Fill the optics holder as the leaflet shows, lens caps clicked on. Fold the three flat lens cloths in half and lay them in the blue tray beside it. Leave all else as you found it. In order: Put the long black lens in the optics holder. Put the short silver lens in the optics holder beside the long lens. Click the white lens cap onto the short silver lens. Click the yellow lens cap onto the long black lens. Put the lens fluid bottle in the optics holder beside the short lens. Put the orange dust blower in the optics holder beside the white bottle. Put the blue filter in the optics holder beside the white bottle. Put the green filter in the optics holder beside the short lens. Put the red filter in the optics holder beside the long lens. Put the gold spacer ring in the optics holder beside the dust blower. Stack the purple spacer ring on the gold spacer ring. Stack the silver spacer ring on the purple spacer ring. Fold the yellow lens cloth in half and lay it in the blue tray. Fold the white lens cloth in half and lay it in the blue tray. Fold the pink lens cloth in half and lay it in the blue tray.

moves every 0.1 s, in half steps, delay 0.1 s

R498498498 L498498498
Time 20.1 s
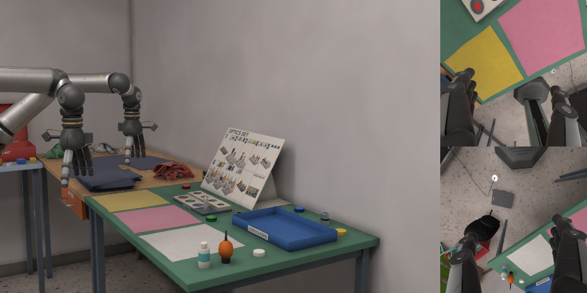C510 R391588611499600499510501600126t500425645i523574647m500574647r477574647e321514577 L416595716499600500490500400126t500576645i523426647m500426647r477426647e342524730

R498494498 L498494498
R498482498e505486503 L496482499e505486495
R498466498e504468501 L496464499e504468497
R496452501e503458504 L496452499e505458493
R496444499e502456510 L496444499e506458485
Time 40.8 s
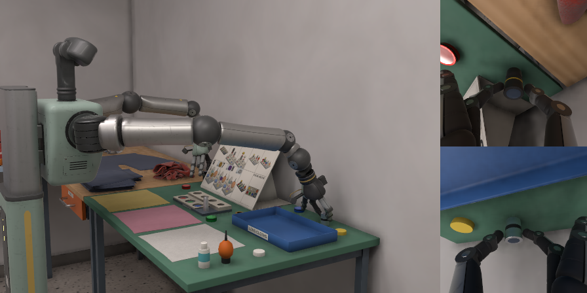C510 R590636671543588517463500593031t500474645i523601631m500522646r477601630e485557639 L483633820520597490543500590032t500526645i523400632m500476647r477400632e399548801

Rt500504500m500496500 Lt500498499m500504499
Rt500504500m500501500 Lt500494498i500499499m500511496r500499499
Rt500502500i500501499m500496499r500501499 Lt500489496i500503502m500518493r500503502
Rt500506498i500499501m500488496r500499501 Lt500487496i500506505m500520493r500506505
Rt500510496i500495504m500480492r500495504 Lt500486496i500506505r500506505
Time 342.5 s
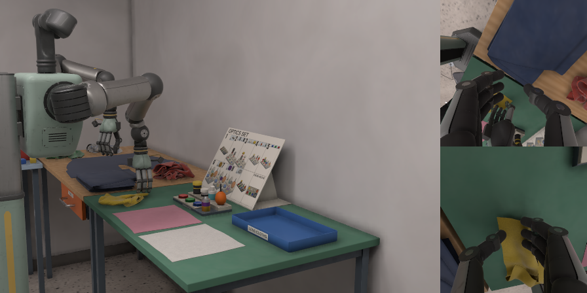C510 R417636762503600492539492408025t500478645i523521647m500520646r477521647e434526705 L380602792500600500550500586034t500527645i523475647m500475646r477475647e316508819

L500498498
R501498496 L502498498
hold
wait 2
R500508498
R500516498e502522502
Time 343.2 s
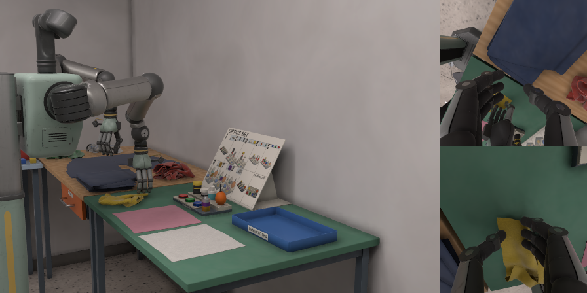C510 R417636762503600493539492408025t500478645i523521647m500520646r477521647e434526705 L380602792500600500550500586034t500527645i523475647m500475646r477475647e316508819

R500516498e502528502
R499512496e500522502
R499508496e498514502
R499506496e496510503
Re496506503
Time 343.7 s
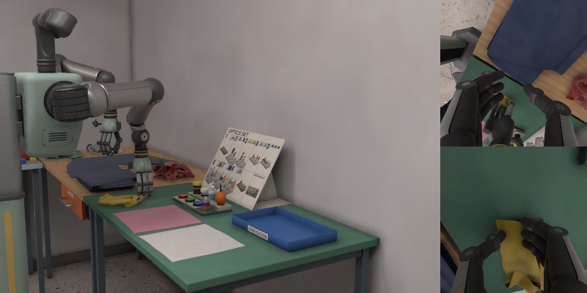C510 R417640762503600493539492408025t500478645i523521647m500520646r477521647e435531705 L380602792500600500550500586034t500527645i523475647m500475646r477475647e316508819

hold
hold
Rt500499500
Rt500501500i500498500m500499500r500498500
R501502496t500504500i500495500m500495500r500495500
R501502494i500495500
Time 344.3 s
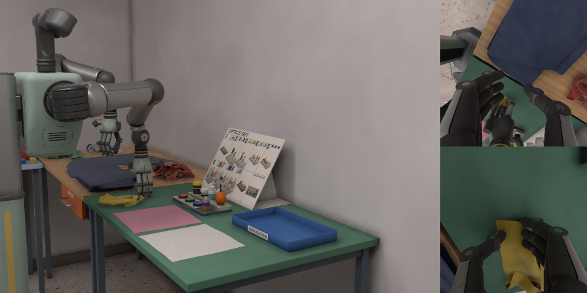C510 R417640762503600493539492408024t500478644i523520647m500520646r477520647e435531705 L380602792500600500550500586034t500527645i523475647m500475646r477475647e316508819

Ri500495500m500495500r500495500
R503502491t500499500i500495500m500495500r500495500
R502502489i500495500m500495500r500495500
R502504489i500494500m500495500r500494500
R503504491i500494500m500495500r500494500
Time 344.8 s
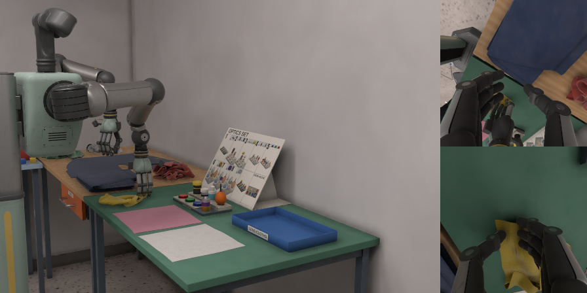C510 R418640761503600493539493408018t500476645i523512647m500512647r477513647e436531704 L380602792500600500550500586034t500527645i523475647m500475646r477475647e316508819

R503504491t500501500i500494500m500495500r500494500
R503504491t500501500i500494500m500495500r500494500
R503504491t500501500i500494500m500495500r500494500
Ri500494500m500495500r500494500
Rt500501500m500495500r500494500
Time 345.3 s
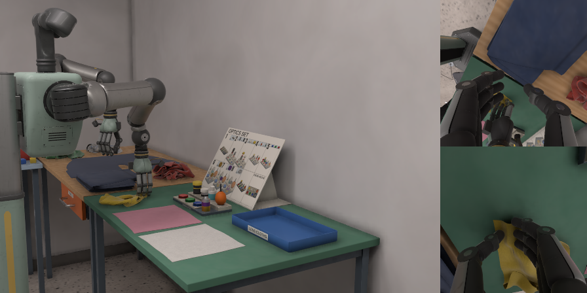C510 R418640761503600494539493408013t500474645i523504647m500505647r477505647e437531704 L380602792500600500550500586034t500527645i523475647m500475646r477475647e316508819

Rt500505498i500497498m500498499r500497498
Rt500514495i500494496m500495497r500493496
Rt500522492i500491495m500492495r500491495
Rt500521492i500491496m500491496r500491496
hold
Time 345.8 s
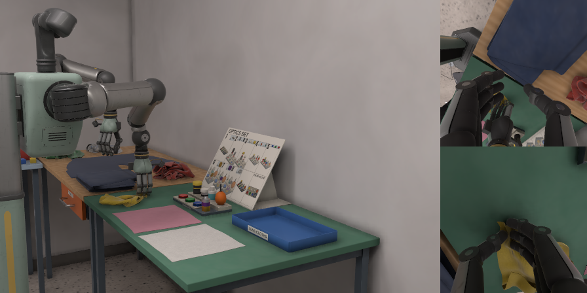C510 R418641760503600493539492408000t500483643i523495643m500500645r477496644e437531704 L380602792500600500550500586034t500527645i523475647m500475646r477475647e316508819

Rt500515494
Rt500515494r500497499
Rm500490496
Rt500515493
Rt500516493m500489496r500498499
R499492496
R499480494
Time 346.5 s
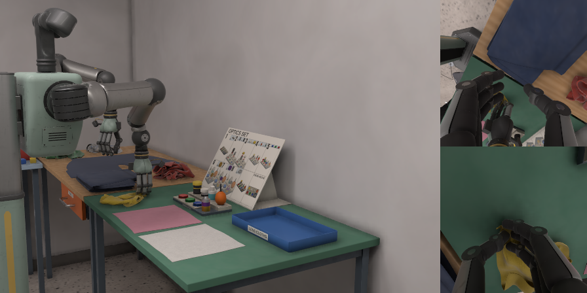C510 R418640760503600493539492408000t500484643i523491642m500502646r477491642e437530704 L380602792500600500550500586034t500527645i523475647m500475646r477475647e316508819

R497468494
R497460492m500487494
R494456491m500486494
R492452489502502500500
R490448488502502502500
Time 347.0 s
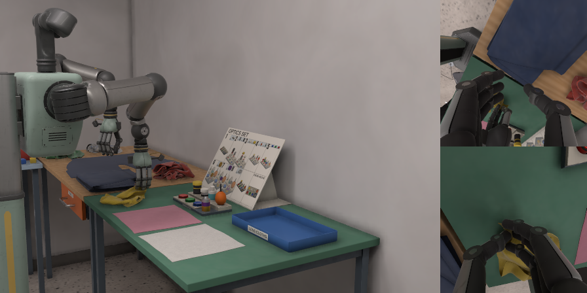C510 R417631759503600493538492408000t500487643i523491642m500503647r477490642e439523701 L380602792500600500550500586034t500527645i523475647m500475646r477475647e316508819

R487446486502504502500
R485444484504506501500
R485442482504506501500
R484442480504504501500
R482442481502504502500e501452480
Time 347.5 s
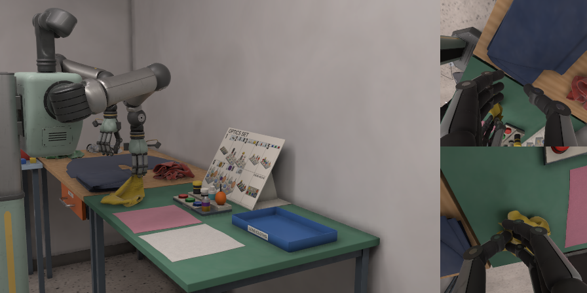C510 R414616755502600496535496406000t500487643i523491642m500503647r477490641e443515695 L380602792500600500550500586034t500527645i523475647m500475646r477475647e316508819

R484442480502506502500t500514494e496446478
R482444479502506502500e499458480
R484448478502506502500e504470479
R486452480502506502500t500514493m500485493e499468482
R487456482e491458483
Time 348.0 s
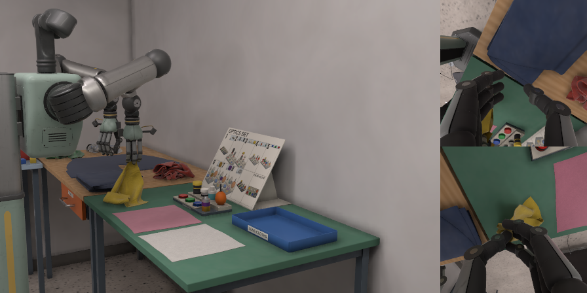C510 R410602750501600499530499404000t500488643i523491642m500504648r477490641e443503689 L380602792500600500550500586034t500527645i523475647m500475646r477475647e316508819

R485458482500504502500e489460484
R487464482500504502500
R489470484500504500500
R492480489
R497492494500502500500
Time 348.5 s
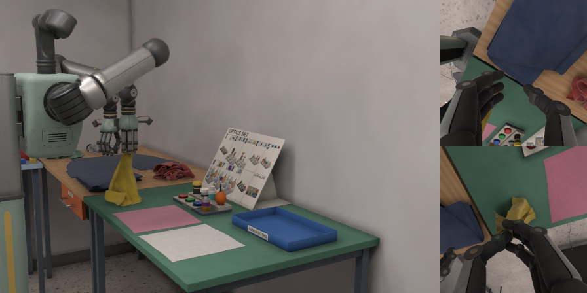C510 R407592746500600500526500403000t500488643i523491642m500504648r477490641e442495685 L380602792500600500550500586034t500527645i523475647m500475646r477475647e316508819

hold
hold
hold
hold
hold
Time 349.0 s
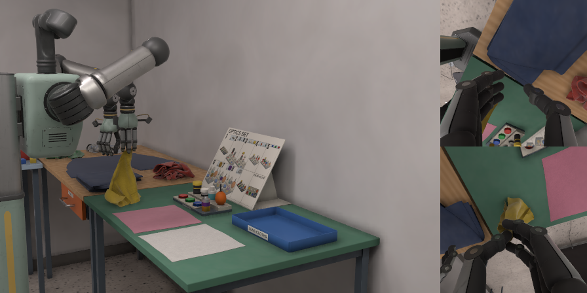C510 R407592746500600500525500403000t500488643i523491642m500504648r477490641e442495685 L380602792500600500550500586034t500527645i523475647m500475646r477475647e316508819

hold
hold
hold
hold
hold
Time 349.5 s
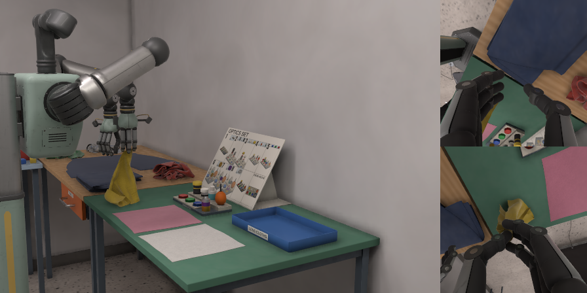C510 R407592746500600500525500403000t500488643i523491642m500504648r477490641e442496685 L380602792500600500550500586034t500527645i523475647m500475646r477475647e316509819

hold
hold
hold
hold
hold
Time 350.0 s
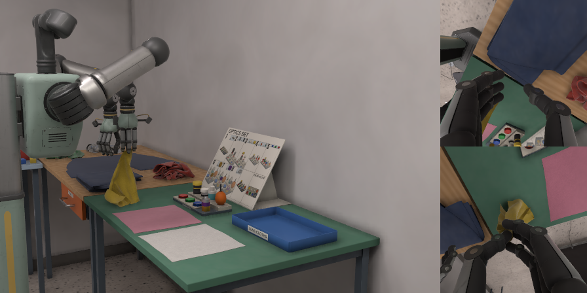C510 R407592746500600500525500403000t500488643i523491642m500504648r477490641e442496685 L380602792500600500550500586034t500527645i523475647m500475646r477475647e316509819

hold
hold
hold
hold
hold
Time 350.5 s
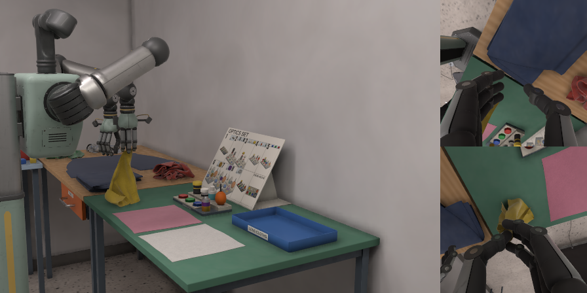C510 R407592746500600500525500403000t500488643i523491642m500504648r477490641e442496685 L380602792500600500550500586034t500527645i523475647m500475646r477475647e316509819

hold
hold
hold
hold
hold
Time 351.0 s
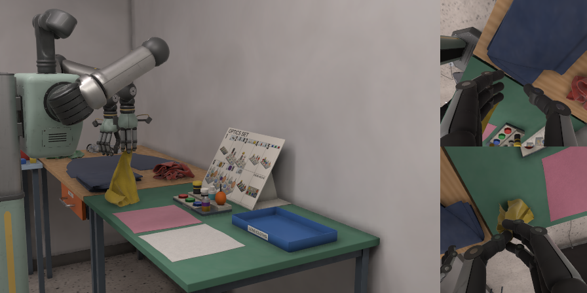C510 R407592746500600500525500403000t500488643i523491642m500504648r477490641e442496685 L380602792500600500550500586034t500527645i523475647m500475646r477475647e316509819

hold
hold
hold
hold
hold
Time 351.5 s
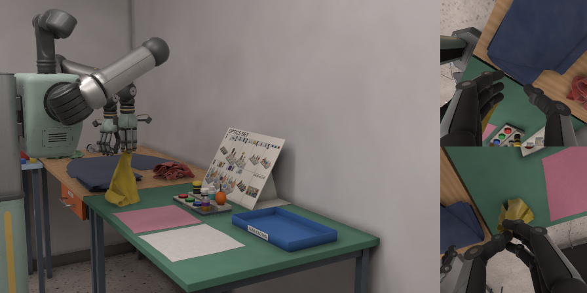C510 R407592746500600500525500403000t500488643i523491642m500504648r477490641e442496685 L380602792500600500550500586034t500527645i523475647m500475646r477475647e316509819

Rt500513497i500506501m500499499r500506501
Rt500514496
Ri500506501m500498498r500506501
Ri500508502r500508502
Rt500509496i500508503r500508503
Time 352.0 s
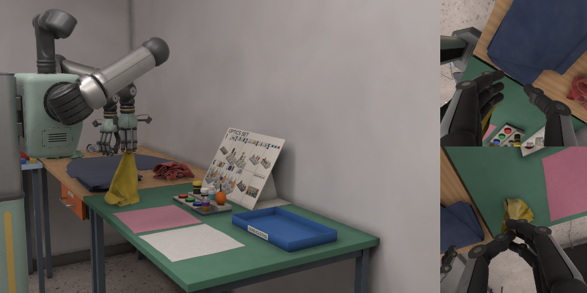C510 R407592746500600500525500403000t500494642i523498643m500511649r477497643e442496685 L380602792500600500550500586034t500527645i523475647m500475646r477475647e316509819

Ri500508503r500509503
Ri500509502m500491496r500509502
Ri500508502r500508502
Rr500506501
hold
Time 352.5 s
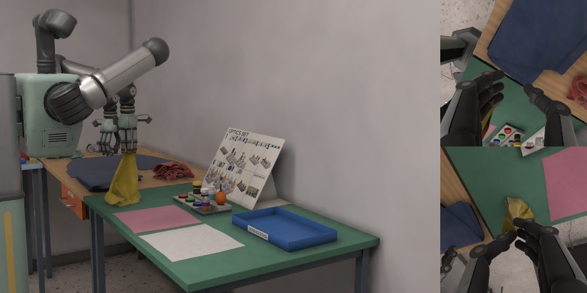C510 R407592746500600500525500403000t500496642i523510647m500512649r477509646e442496685 L380602792500600500550500586034t500527645i523475647m500475646r477475647e316509819

hold
hold
hold
hold
hold
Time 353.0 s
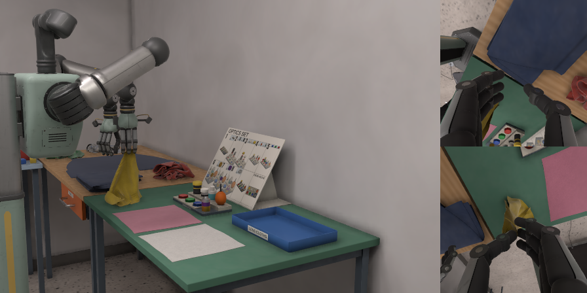C510 R407592746500600500525500403000t500497641i523511647m500512649r477511646e442496685 L380602792500600500550500586034t500527645i523475647m500475646r477475647e316509819

hold
hold
hold
hold
hold
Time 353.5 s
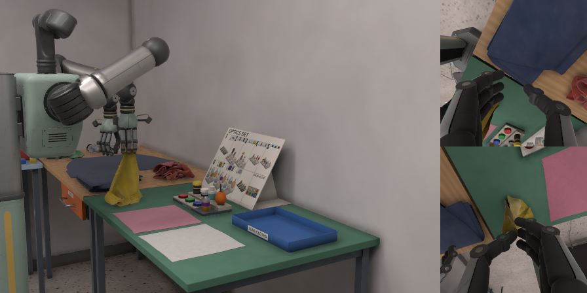C510 R407592746500600500525500403000t500497641i523511647m500512649r477511646e442496685 L380602792500600500550500586034t500527645i523475647m500475646r477475647e316509819

hold
hold
hold
hold
hold
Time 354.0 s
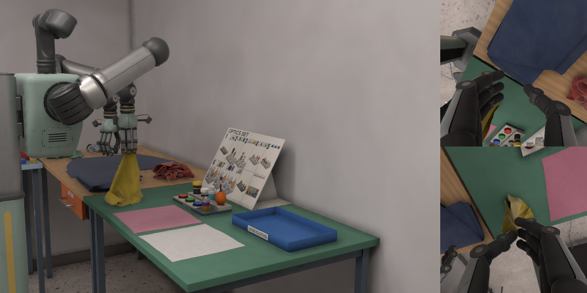C510 R407592746500600500525500403000t500497641i523511647m500512649r477511646e442496685 L380602792500600500550500586034t500527645i523475647m500475646r477475647e316509819

hold
hold
hold
hold
hold
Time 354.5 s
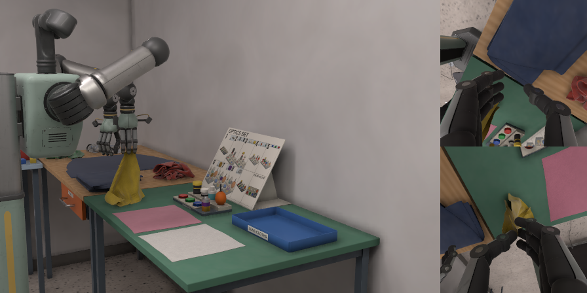C510 R407592746500600500525500403000t500497641i523511647m500513649r477511646e442496685 L380602792500600500550500586034t500527645i523475647m500475646r477475647e316509819

hold
hold
hold
hold
hold
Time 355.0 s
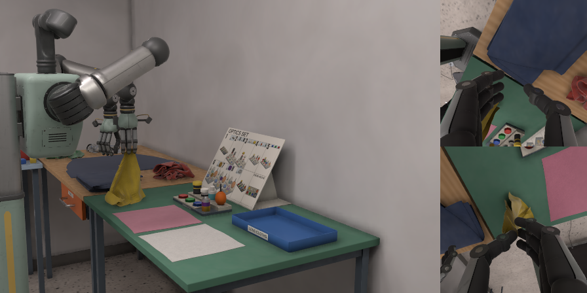C510 R407592746500600500525500403000t500497641i523511647m500513649r477511646e442496685 L380602792500600500550500586034t500527645i523475647m500475646r477475647e316509819

hold
hold
hold
hold
hold
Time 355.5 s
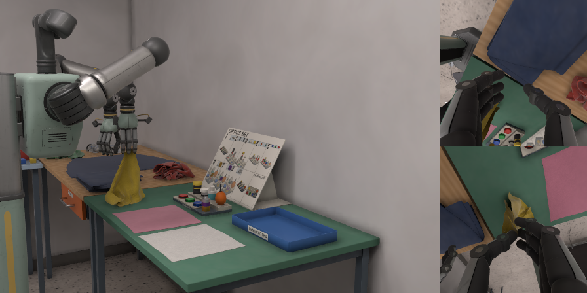C510 R407592746500600500525500403000t500497641i523511647m500513649r477511646e442496685 L380602792500600500550500586034t500527645i523475647m500475646r477475647e316509819

hold
hold
hold
hold
hold
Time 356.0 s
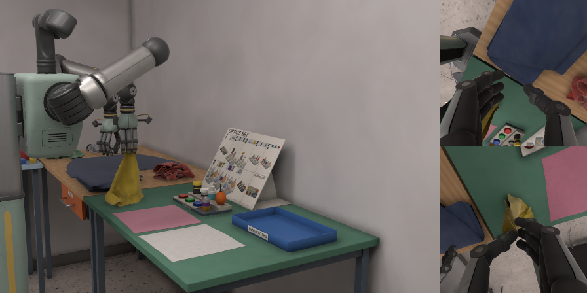C510 R407592746500600500525500403000t500497641i523511647m500513649r477511646e442496685 L380602792500600500550500586034t500527645i523475647m500475646r477475647e316509819

hold
hold
hold
hold
hold
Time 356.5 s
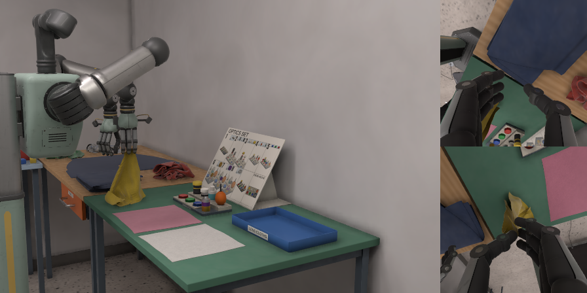C510 R407592746500600500525500403000t500498641i523511647m500513649r477511646e442496685 L380602792500600500550500586034t500527645i523475647m500475646r477475647e316509819

hold
hold
hold
hold
hold
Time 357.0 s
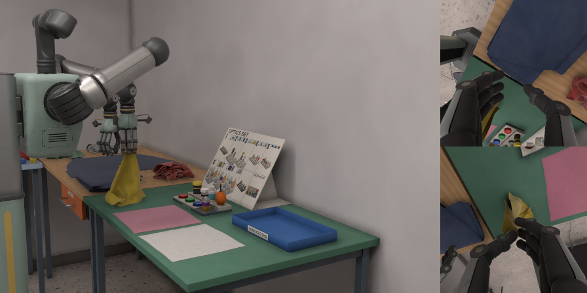C510 R407592746500600500525500403000t500498641i523511647m500513649r477511646e442496685 L380602792500600500550500586034t500527645i523475647m500475646r477475647e316509819

hold
hold
hold
hold
hold
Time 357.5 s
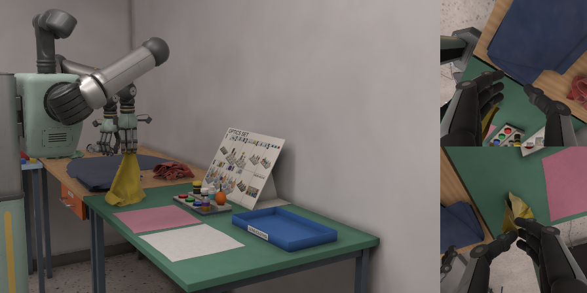C510 R407592746500600500525500403000t500498641i523511647m500513649r477511646e442496685 L380602792500600500550500586034t500527645i523475647m500475646r477475647e316509819

hold
hold
hold
hold
hold
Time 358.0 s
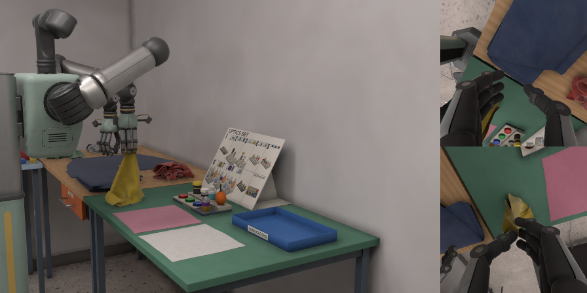C510 R407592746500600500525500403000t500498641i523511647m500513649r477511646e442496685 L380602792500600500550500586034t500527645i523475647m500475646r477475647e316509819

hold
hold
hold
R501490496500492500500 L501498496495502497500
R503482493500486500500 L503498495491506493500
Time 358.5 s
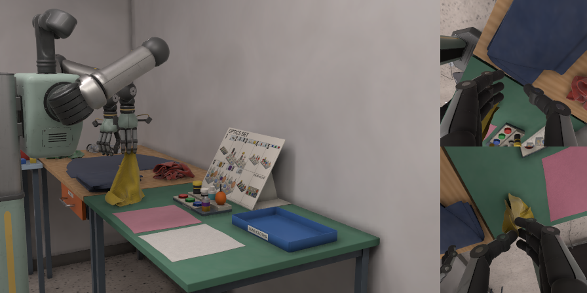C510 R407591746500600500528500404000t500498641i523511647m500513649r477511646e442495684 L380602792500600499551501586034t500527645i523475647m500475646r477475647e315509819

R503476493500482500500 L505498493488508492500
R505474491500478500500 L507498493488510492500
R507472491500476500500 L509500492486510490500
R507470491500476500500 L508500490484510489500
R507470491500474500500 L508502488483510487500e468542503
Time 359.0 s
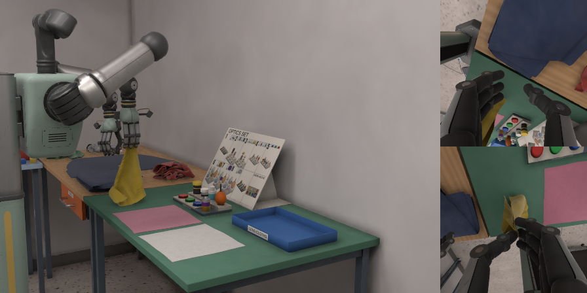C510 R409584745500600500546500411000t500498641i523511647m500513649r477511646e441490681 L383602790508599485559507581034t500527645i523475647m500475646r477475647e307516820

R506468489500470500500 L508502488483512487500
R508468488500468500500 L510502488482512487500
R510468488500468500500 L512502488481512485500e472540501
R510468488500468500500 L512504486481512483500e471544499
R508468486500466500500 L512504486481512483500e473538498
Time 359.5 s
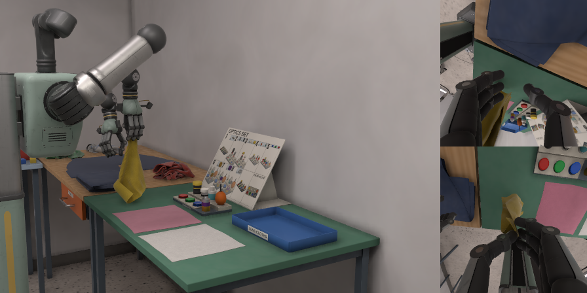C510 R411576743500600499570500428000t500498641i523511647m500513649r477511646e440484675 L386603787519593467568511572034t500527645i523475647m500475646r477475647e299527820

R508468486500464500500 L511504484481512481500e477528494
R510470486500466500500 L511504484479510481500
R510472486500464500500 L511504482479510481500
R510472486500464500500 L513506482481510481500
R508474486500466500500 L513508482481508481500
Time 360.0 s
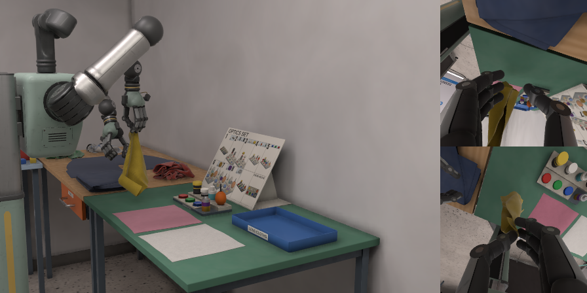C510 R414568740500600499590500456000t500498641i523511647m500513649r477511646e438478669 L390604783530580448577512562034t500527645i523475647m500475646r477475647e294533819

R507476485500466500500 L511508480481508481500
R507476485500466500500 L510508478480508479500
R507478485500468500500 L510508478482508479500
R507480485500468500500 L508508478482506481500
R507482485500470500500 L508508478483506483500
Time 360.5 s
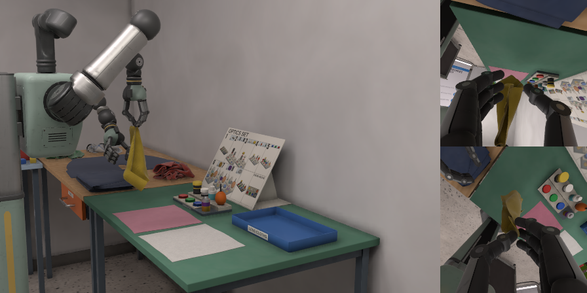C510 R416562737500600500599500486000t500498641i523511647m500513649r477511646e437474664 L393607777538564433583507555034t500527645i523475647m500475646r477475647e292536818

R508484486500472500500 L508508478485504482500
R506484487500474500500 L509508480485504484500
R504486487500476500500 L509508480485504484500
R504488489500478500500 L507508481487502486500e510512500
R504490489502482500500 L505506483490502488500e506514501
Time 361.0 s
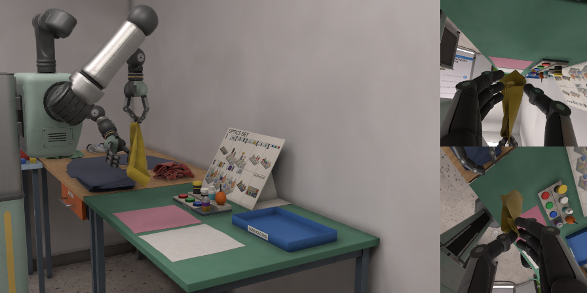C510 R418559734500600499600500510000t500498641i523511647m500513649r477511646e435471660 L396609772544548424586502551034t500527645i523475647m500475646r477475647e293538819

R503492491502486500500 L504504485492502489500
R501494492500490500500e491492497
L499500496498500498500
L500498498
R500500498
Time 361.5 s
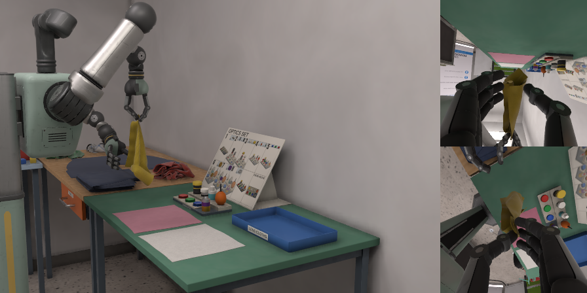C510 R418558733500600500599500517000t500498641i523511647m500513649r477511646e434470658 L397610770545542421587500550034t500527645i523475647m500475646r477475647e294539819

hold
hold
hold
hold
hold
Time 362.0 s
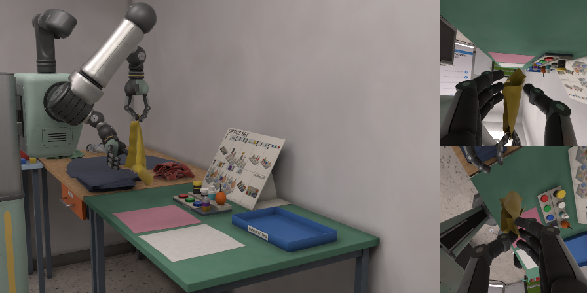C510 R419558733500600500599500517000t500498641i523511647m500513649r477511646e435470658 L397610770545542421587500550034t500527645i523475647m500475646r477475647e294539819

hold
hold
hold
hold
hold
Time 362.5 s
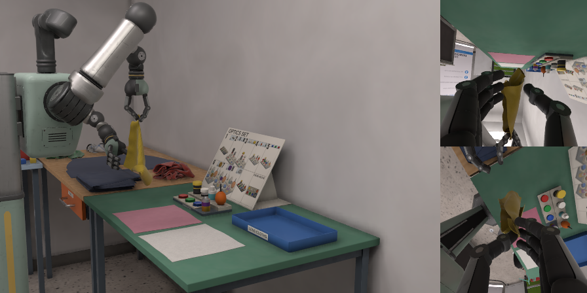C510 R419558733500600500599500517000t500498641i523511647m500513649r477511646e435470658 L397610770545542421587500550034t500527645i523475647m500475646r477475647e294539819

hold
hold
hold
hold
hold
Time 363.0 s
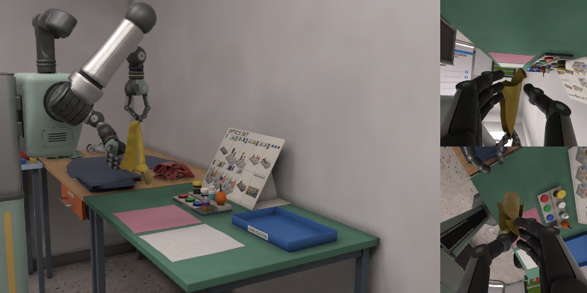C510 R419558733500600500599500517000t500498641i523511647m500513649r477511646e435470658 L397610770545542421587500550034t500527645i523475647m500475646r477475647e294539819

hold
hold
hold
hold
hold
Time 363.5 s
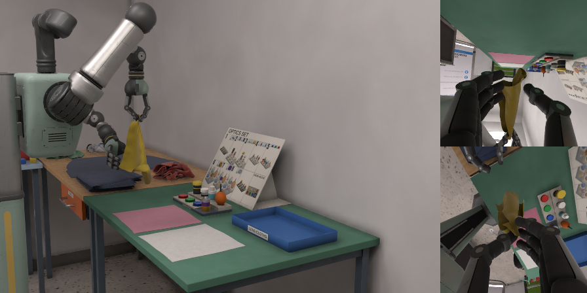C510 R419558733500600500599500517000t500498641i523511647m500513649r477511646e435470658 L397610770545542421587500550034t500527645i523475647m500475646r477475647e294539819

hold
hold
hold
hold
hold
